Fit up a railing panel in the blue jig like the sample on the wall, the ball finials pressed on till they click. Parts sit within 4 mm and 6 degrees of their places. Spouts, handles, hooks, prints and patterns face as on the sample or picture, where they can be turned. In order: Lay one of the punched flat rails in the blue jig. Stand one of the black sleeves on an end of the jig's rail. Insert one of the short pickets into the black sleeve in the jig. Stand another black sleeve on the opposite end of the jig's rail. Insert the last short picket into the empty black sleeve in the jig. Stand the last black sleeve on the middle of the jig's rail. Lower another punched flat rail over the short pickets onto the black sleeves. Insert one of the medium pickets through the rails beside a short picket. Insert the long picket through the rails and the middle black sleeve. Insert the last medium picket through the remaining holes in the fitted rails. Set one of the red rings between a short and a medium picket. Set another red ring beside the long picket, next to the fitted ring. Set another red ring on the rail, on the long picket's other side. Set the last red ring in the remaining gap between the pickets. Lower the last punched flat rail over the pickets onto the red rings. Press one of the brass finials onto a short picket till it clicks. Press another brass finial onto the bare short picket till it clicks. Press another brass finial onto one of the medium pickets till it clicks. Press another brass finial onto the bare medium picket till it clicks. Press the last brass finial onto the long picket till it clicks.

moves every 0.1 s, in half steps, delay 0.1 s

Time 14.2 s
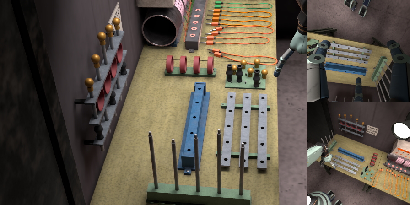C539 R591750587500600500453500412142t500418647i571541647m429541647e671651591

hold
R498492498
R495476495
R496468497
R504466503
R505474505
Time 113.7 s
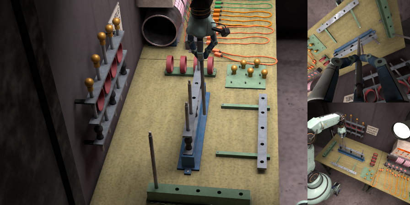C539 R510733600500600500406500465005t500491646i509506646m489506646e590661572

R476478565
R482490552502502500500
R486502536
R491508519
R497512508
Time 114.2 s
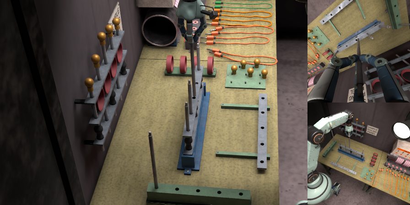C539 R505730615501600500406501466005t500491646i509506646m489506646e584666578

R500510502
R500506500
hold
Rt500522486m530485476
hold
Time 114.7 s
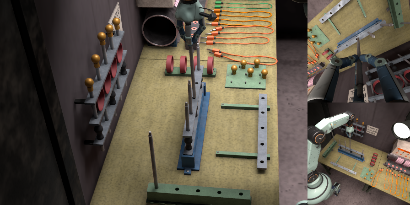C539 R504732616500600501406501466005t500491646i509506646m490506646e583666578

hold
hold
hold
hold
R502504510
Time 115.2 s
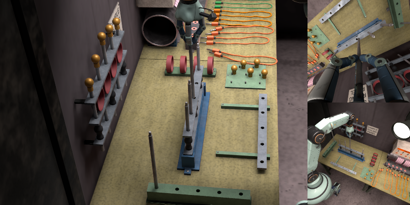C539 R504732616500600501406501466005t500491646i509506646m490506646e583666578

R503510521
R503512519
R501510508
R502512500
R500512498
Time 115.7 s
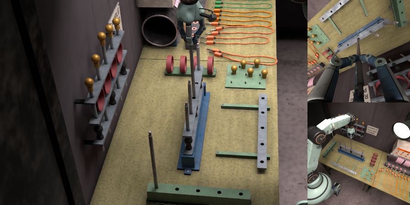C539 R505736619500600500406501466005t500491646i509506646m490506646e583666580

R500512500
R500512500
hold
hold
hold
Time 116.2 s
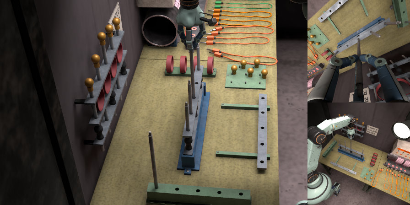C539 R505739619500600501406501466005t500491646i509506646m490506646e583667580

R504514501
R506532501500500502500
R506550501499500504500
R506558501
R506556503500500502500
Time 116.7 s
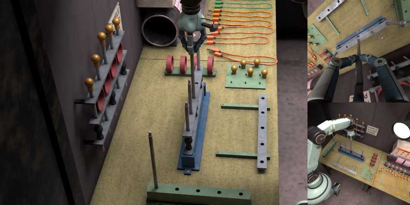C539 R506747619499600500406499466005t500491646i509506646m490506646e583666580

R502548502
R500534500
R500524500
R500518500
R500516500
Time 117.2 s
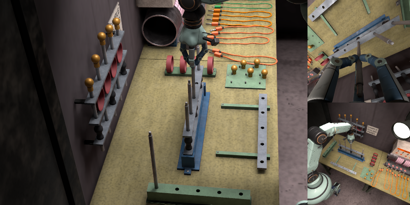C539 R506758619498600500406498466005t500491646i509506646m490506646e581668581

hold
hold
R500498500
hold
R500500500
R500514500
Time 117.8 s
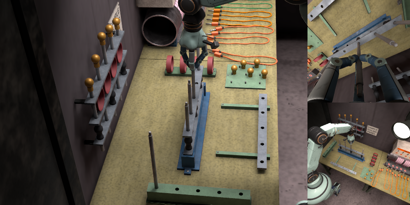C539 R506760619498600500406498466005t500491646i509506646m490506646e581668581

R500530500
R500538500
R500540500
R500532498
R500518498
